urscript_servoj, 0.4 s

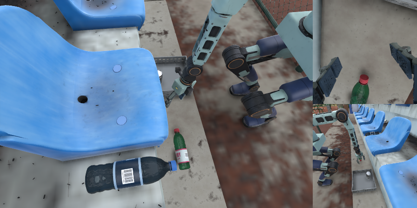R joints 5 76 4 96 9 -3 -130, 519 7 237, 19 5 -98, -87 -45 -19, 97. Torso joints 27. Camera 712 409 1049, -10 -44 -89, -99 16 3
servoj([0.0837, 1.3331, 0.0754, 1.6812, 0.1587, -0.0552, -2.2738])
rq_move(76)
set_torso([0.027])

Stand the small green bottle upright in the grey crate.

servoj([0.2516, 1.4162, 0.2834, 1.5964, 0.1505, 0.0645, -2.2329])
rq_move(71)
